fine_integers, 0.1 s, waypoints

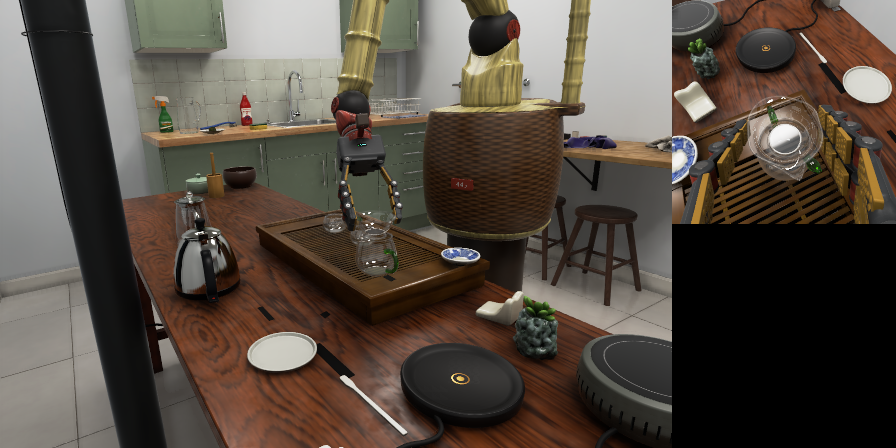R 632 12 912, 50 54 -67, 73 -68 -1, 74. Base. Camera 1308 469 1144, -74 -60 -29, -62 78 -4
63207,1198,91154,-23907,-10360,-10581,7383,0,0,0

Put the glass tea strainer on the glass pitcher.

63169,1196,90092,-24047,-10199,-10681,6819,47,-51,1
